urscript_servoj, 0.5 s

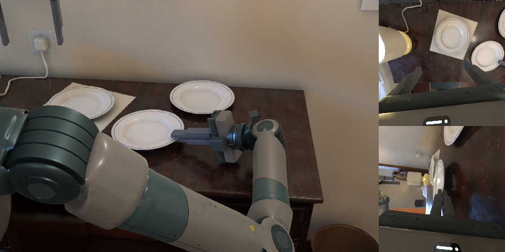R joints 16 46 -7 83 117 -73 12, 607 -336 33, 33 90 -28, -10 -27 -96, 4. L joints 100 15 -83 77 -83 101 -110, 669 42 266, 0 0 -100, 12 -99 0, 128. Torso joints 644. Camera -410 -477 778, 82 9 -57, 11 -99 0
servoj([0.2714, 0.7964, -0.1159, 1.4555, 2.0345, -1.2728, 0.2083]) # right
rq_move(248) # right
servoj([1.7490, 0.2699, -1.4560, 1.3437, -1.4414, 1.7615, -1.9222]) # left
rq_move(0) # left
set_torso([0.644])

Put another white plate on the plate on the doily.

servoj([0.2831, 0.8281, -0.1180, 1.5007, 2.0567, -1.2567, 0.2560]) # right
rq_move(255) # right
servoj([1.7495, 0.2706, -1.4556, 1.3449, -1.4410, 1.7618, -1.9214]) # left
